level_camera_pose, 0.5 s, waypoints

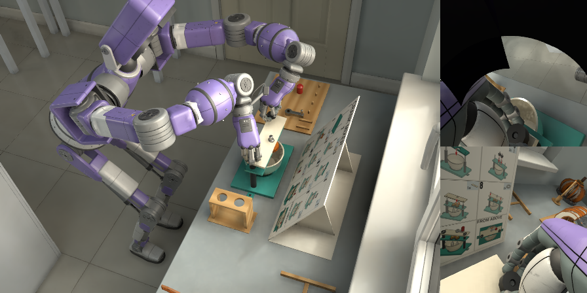R 7 1117 947, 0 100 1, 15 1 -99, 20, tips 16 27 124, 25 62 125, 5 63 126, -10 42 56. L 76 1117 1117, 0 100 0, 78 0 62, 20, tips 17 -28 124, 24 -63 126, 6 -64 125, -10 -42 57. Base. Camera 1287, -6 75 66, 100 8 0
R502779487500600501515501401020t500500500i500500500m500500500r500500500 L519779529500600500578500562020t500500500i500500500m500500500r500500500 B500500500

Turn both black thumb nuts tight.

R501779487500600500523500403026t500497499i501504500m501504500r500499500 L519779530500600500573500569027t499503500i500496500m500497500r500501501
